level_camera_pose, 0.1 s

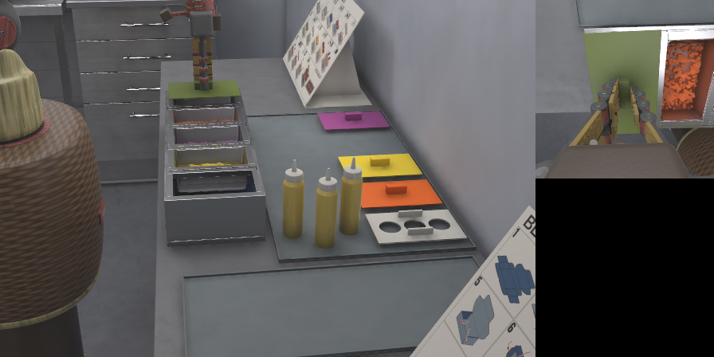R -151 601 1635, 1 100 1, 14 0 -99, 15. Base. Camera 749, 0 47 88, 100 -1 0
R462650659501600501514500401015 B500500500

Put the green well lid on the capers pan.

R462651659502600500512500401009
